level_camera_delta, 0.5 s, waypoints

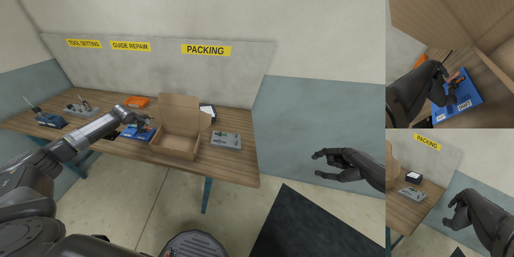R 387 358 211, -24 87 43, 15 -41 90, 19, tips 15 23 125, 15 70 126, 6 44 74, -10 40 66, -21 39 60. L -289 526 555, -15 99 7, -25 3 -97, 18, tips 16 -24 106, 17 -70 108, 6 -43 74, -10 -41 64, -22 -39 59. Base. Head 14 42. Camera 560, 0 69 72, 100 1 0

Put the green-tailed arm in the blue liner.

R500500499500500500501t500500500i500500500m500500500r500500499l500500500 L527442424525495493501t500500500i500500500m500500500r500500502l500500501 B500500500
